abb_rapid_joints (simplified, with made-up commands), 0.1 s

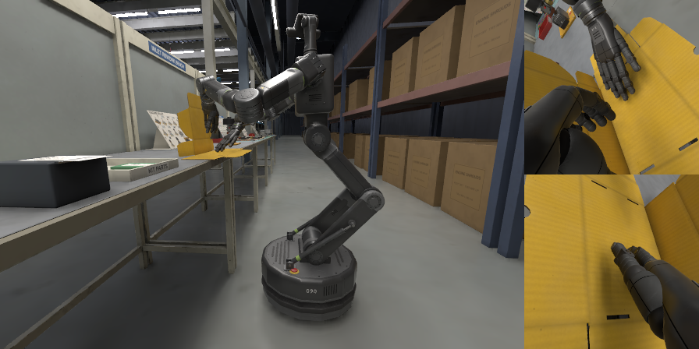R joints 62 46 -83 106 63 -46 3, 436 -103 812, 0 -3 -100, 53 85 -2, 29, tips 55 104 74, 27 143 97, 5 154 101, -18 145 97, -41 124 84. L joints 55 36 -44 98 80 -80 -48, 487 116 942, 21 1 -98, 1 100 1, 72, tips 15 1 124, 21 -86 125, 4 -86 125, -13 -87 121, -28 -88 109. Torso joints 300. Base. Camera 102 1261 938, 12 -98 -18, -99 -11 -2
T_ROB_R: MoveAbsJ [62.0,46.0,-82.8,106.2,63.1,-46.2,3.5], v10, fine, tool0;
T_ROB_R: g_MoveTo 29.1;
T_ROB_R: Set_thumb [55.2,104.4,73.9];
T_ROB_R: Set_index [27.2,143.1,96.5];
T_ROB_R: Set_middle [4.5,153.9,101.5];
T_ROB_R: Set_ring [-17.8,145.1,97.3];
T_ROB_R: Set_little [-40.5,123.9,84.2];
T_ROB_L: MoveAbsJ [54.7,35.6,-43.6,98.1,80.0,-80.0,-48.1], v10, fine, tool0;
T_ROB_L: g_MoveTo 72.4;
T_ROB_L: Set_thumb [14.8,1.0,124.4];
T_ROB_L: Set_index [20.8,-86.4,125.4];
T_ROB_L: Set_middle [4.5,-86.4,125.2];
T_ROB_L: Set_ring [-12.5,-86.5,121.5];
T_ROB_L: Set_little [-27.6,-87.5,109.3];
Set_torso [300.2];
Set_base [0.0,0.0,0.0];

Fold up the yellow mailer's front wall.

T_ROB_R: MoveAbsJ [62.6,44.8,-83.6,104.8,64.2,-48.8,3.0], v60, fine, tool0;
T_ROB_R: g_MoveTo 14.0;
T_ROB_R: Set_thumb [55.3,104.7,74.1];
T_ROB_R: Set_index [27.2,143.2,96.5];
T_ROB_R: Set_middle [5.5,141.9,112.5];
T_ROB_R: Set_ring [-17.7,145.1,97.4];
T_ROB_R: Set_little [-40.6,124.3,84.1];
T_ROB_L: MoveAbsJ [53.7,32.1,-45.8,96.1,76.7,-77.4,-48.3], v200, fine, tool0;
T_ROB_L: g_MoveTo 64.0;
T_ROB_L: Set_thumb [14.8,-3.0,125.3];
T_ROB_L: Set_index [20.9,-83.4,125.5];
T_ROB_L: Set_middle [4.5,-84.5,125.1];
T_ROB_L: Set_ring [-12.6,-85.3,121.4];
T_ROB_L: Set_little [-27.6,-87.2,109.4];
Set_base [0.0,-0.1,0.0];
